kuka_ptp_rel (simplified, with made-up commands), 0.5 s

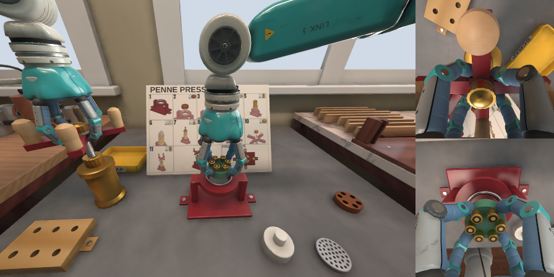R joints 86 26 -86 94 -94 77 40, 411 -26 116, 1 -1 -100, -70 -71 0, 43, tips 0 -27 121, 28 0 122, 0 30 122, -30 0 122. L joints 75 66 -73 113 -90 83 140, 423 257 181, 0 -1 -100, 22 97 -1, 29, tips 0 19 122, 23 0 122, 0 -23 122, -19 0 122. Torso joints 449. Base. Head 0 28. Camera 169 0 310, 88 0 -47, 0 -100 0

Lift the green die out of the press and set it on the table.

R: PTP_REL {A1 -0.36, A2 6.52, A3 0.31, A4 6.48, A5 0.16, A6 0.20, A7 -0.07}
R: GRIP(28.4)
L: GRIP(13.9)
